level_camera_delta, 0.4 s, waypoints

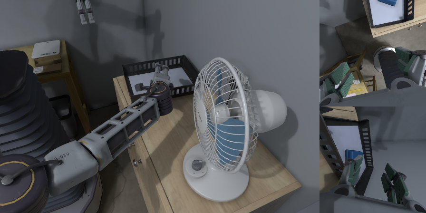R -10 470 679, -2 27 96, 30 -92 26, 61. L -309 308 865, 0 100 0, 37 0 -93, 112. Camera 612, -1 69 73, 100 1 0

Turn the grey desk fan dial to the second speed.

R522519403514537548496 L500500500500500500500
